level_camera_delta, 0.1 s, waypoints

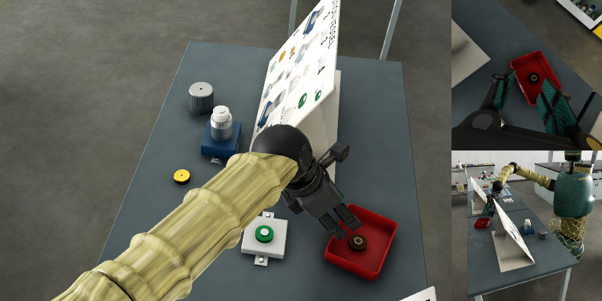R 196 700 522, 51 84 17, 32 0 -95, 54. Base. Camera 794, 0 72 70, 100 0 0

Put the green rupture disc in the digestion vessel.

R431495508500503500500 B500500500
